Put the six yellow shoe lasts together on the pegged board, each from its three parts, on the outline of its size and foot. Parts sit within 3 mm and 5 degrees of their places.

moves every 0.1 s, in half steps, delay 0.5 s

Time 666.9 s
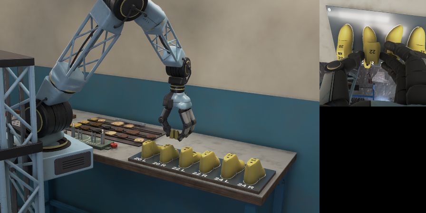C513 R526619634500600500586500450033t500469676i530535678m500525679r470535678e474489550

hold
hold
hold
hold
R498506501
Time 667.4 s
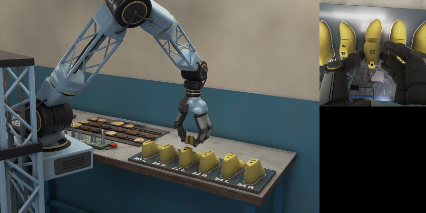C513 R536621626500600499585499447033t500469676i530535678m500526679r470535678e477492547

R497512499503500501500
R499514498
R499514498
R498518501
R497522499
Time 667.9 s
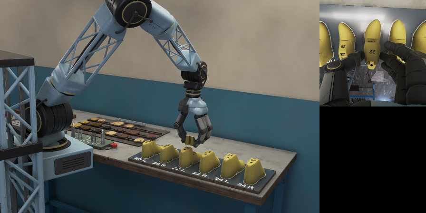C513 R536621626501600499585499447033t500469676i530535678m500525679r470535678e477492548

R499530496e516514497
R499534496
R499530498
R499522498
hold
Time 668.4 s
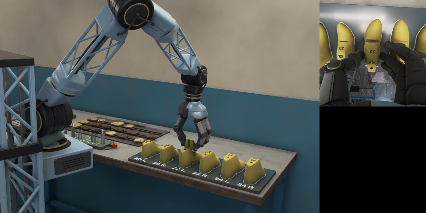C513 R536626626500600500585500447033t500469676i530535678m500526679r470535678e479494548

R500504500
Rt500501499m500499499
Rm500498498
Rt500493499m500509499
Rt500489499m500510500
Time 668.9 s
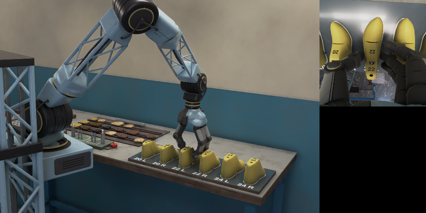C513 R536632625500600500585500447033t500469676i530535678m500525679r470535678e482496548

Rt500485500m500513501
Rt500496500m500507500
Rt500503500m500502500
Rt500506500m500499500
hold
Rt500503500m500499500
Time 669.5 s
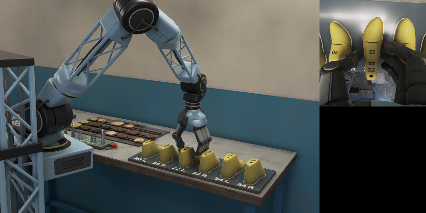C513 R536633625500600500585500447053t500459675i530535678m500535678r470535678e482496548

hold
hold
R500480500t500496500i500504500m500502500r500504500
R500456500t500492500i500508500m500506500r500508500e479484492
R501426497t500489500i500511500m500509500r500511500e461474489
R502406493t500488500i500512500m500511500r500512500e450468488
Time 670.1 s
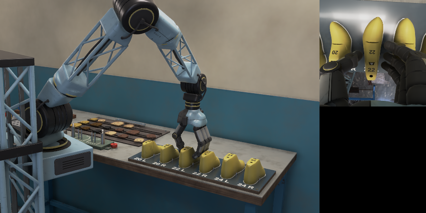C513 R536633625500600500585500447051t500462676i530535678m500537678r470535678e482496548

R505394484t500488500i500512500m500512500r500512500e441464487
R507392475t500490500e440466483
R511394463e440470481
R513394456t500497500e442472481
R513392456498500501500e445474484
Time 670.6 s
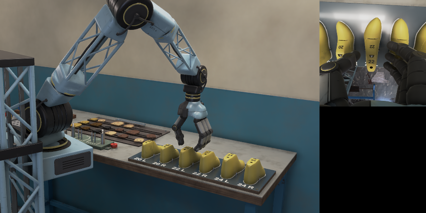C513 R536619625501600500585500447069t500453676i530546678m500545678r470546678e475491546

R515396460e451478490
R509416470e463484495
R507442481e476490497
R503470491
hold
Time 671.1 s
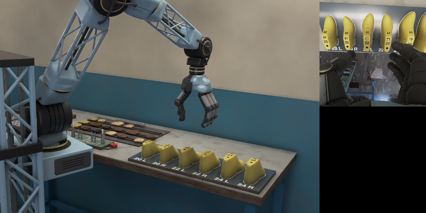C513 R539592616501600500585499447086t500444676i530554678m500554678r470554678e459483541

hold
hold
hold
hold
hold
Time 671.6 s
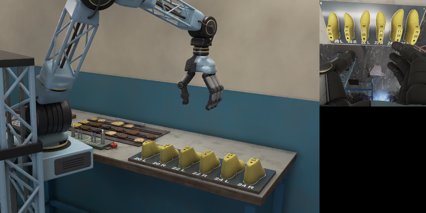C513 R540578611501600500585499447086t500444676i530554678m500554678r470554678e453480541

hold
hold
hold
hold
hold
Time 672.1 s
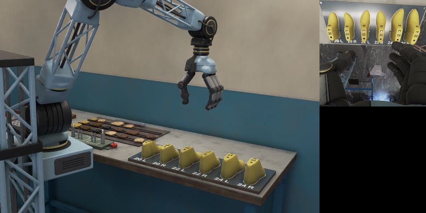C513 R540579611500600500585499447086t500444676i530554678m500554678r470554678e453480541

hold
hold
hold
hold
hold
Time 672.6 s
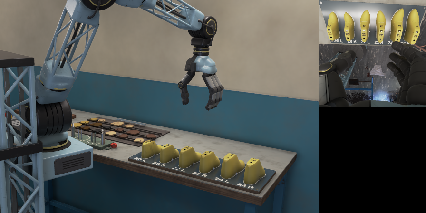C513 R540579611500600500585499447086t500444676i530554678m500554678r470554678e453480541

done
